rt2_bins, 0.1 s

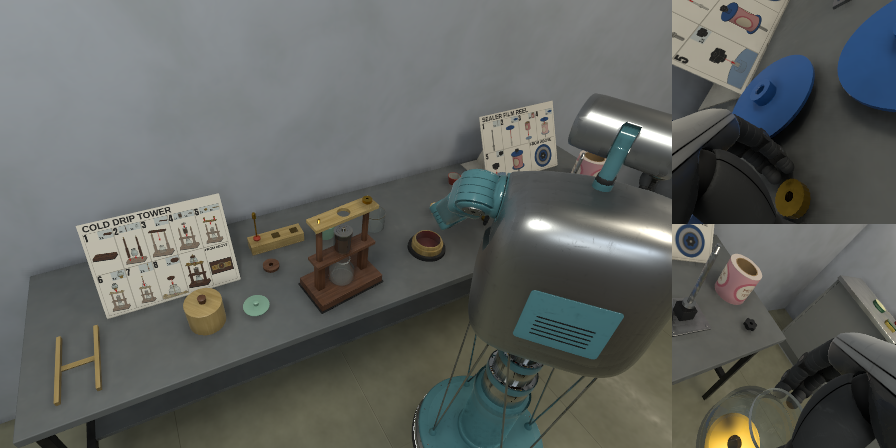R 482 -238 322, 0 0 -100, 92 -38 0, 51, tips 15 12 124, 21 77 126, 4 78 125. L 595 165 16, 0 0 -100, -100 -1 0, 50, tips 15 -14 124, 21 -79 126, 4 -80 125. Base. Camera -850 273 1104, 71 26 -65, 36 -93 2

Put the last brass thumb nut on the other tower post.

0 128 128 128 128 128 128 159 128 128 128 128 128 128 128 128 128 128 128 128 128 128 128 149 128 127 128 128 129 128 128 129 128 128 128 128
